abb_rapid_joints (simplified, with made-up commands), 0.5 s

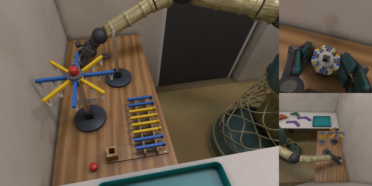R joints 98 42 48 50 97 28 32, 1071 -637 750, 65 -19 -74, -28 -96 0, 72. Torso joints 507. Base. Camera 1056 314 1497, -24 -60 -76, -93 37 0
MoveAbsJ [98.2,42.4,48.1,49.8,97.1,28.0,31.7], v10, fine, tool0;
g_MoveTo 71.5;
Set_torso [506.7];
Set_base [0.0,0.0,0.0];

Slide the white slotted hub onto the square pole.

MoveAbsJ [100.1,43.0,47.8,51.1,96.6,29.1,32.1], v20, fine, tool0;
g_MoveTo 47.9;
